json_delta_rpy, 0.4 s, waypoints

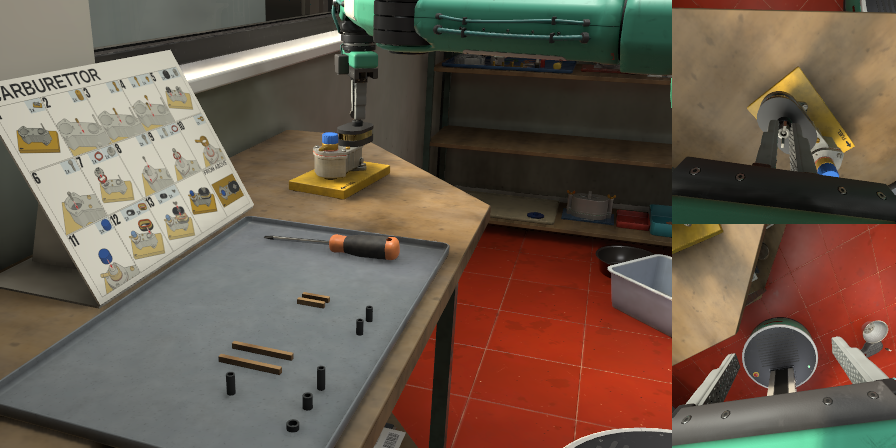R 487 -119 259, 0 0 -100, 0 -100 0, 110. L 740 28 129, 0 -1 -100, -76 65 0, 14. Base. Camera -62 1171 404, 56 -75 -34, -80 -60 1

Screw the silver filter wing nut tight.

{"right": {"position": {"x": -0.1, "y": 0.2, "z": -0.5}, "rotation": {"roll": -0.1, "pitch": 0.0, "yaw": 0.0}}, "left": {"position": {"x": 1.2, "y": 3.7, "z": 0.0}, "rotation": {"roll": 0.5, "pitch": -0.1, "yaw": -47.6}, "grip": 0.00}}
